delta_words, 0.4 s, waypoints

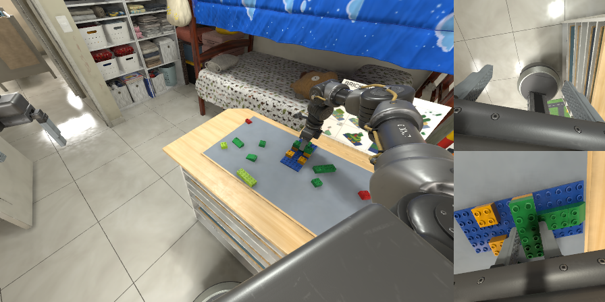R 380 595 614, 0 100 1, 67 0 74, 30. L -469 292 294, 0 100 0, 90 0 44, 110. Base. Head -26 46. Camera 653, 0 72 70, 100 0 0

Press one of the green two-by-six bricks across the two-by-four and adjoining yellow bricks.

R down 15 tipaway 0 close 12 L away 1 B500500500
